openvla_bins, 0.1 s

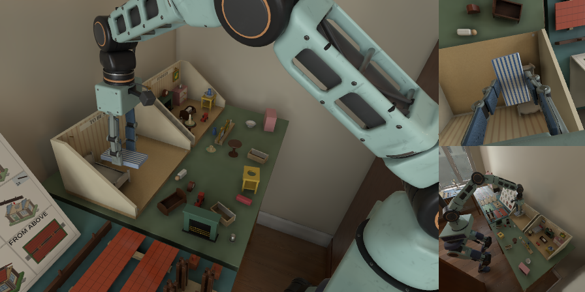R -239 11 711, -12 85 52, -26 48 -84, 52. Base. Camera 557, 10 -81 -58

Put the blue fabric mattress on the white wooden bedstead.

117 133 128 128 132 130 88 128 128 128
